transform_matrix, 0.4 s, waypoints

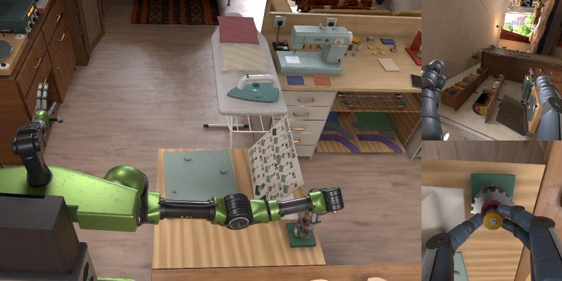R 254 -911 899, 0 0 -100, -98 -22 0, 20, tips 0 -19 146, 12 16 147, -12 20 147. L 642 220 1121, 95 0 32, 32 0 -95, 126, tips 0 75 145, 12 -74 147, -12 -74 147. Base. Camera -622 -440 2203, 70 -3 -71, 3 -100 7
right matrix: 0.217 -0.976 -0.001 0.254 -0.976 -0.217 -0.001 -0.911 0.000 0.001 -1.000 0.899; gripper: 0.020; thumb: 0.000 -0.019 0.146; index: 0.012 0.016 0.147; middle: -0.012 0.020 0.147
left matrix: -0.001 0.320 0.947 0.642 -1.000 0.000 -0.001 0.220 -0.001 -0.947 0.320 1.121; gripper: 0.126; thumb: 0.000 0.075 0.145; index: 0.012 -0.074 0.147; middle: -0.012 -0.074 0.147
base: 0.000 0.000 0.000

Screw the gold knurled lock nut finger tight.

right matrix: -0.457 -0.889 -0.004 0.253 -0.889 0.457 0.000 -0.910 0.001 0.003 -1.000 0.899; gripper: 0.003; thumb: 0.000 -0.012 0.143; index: 0.012 0.012 0.146; middle: -0.012 0.013 0.145
left matrix: -0.001 0.320 0.947 0.642 -1.000 -0.001 -0.001 0.220 0.001 -0.947 0.320 1.121
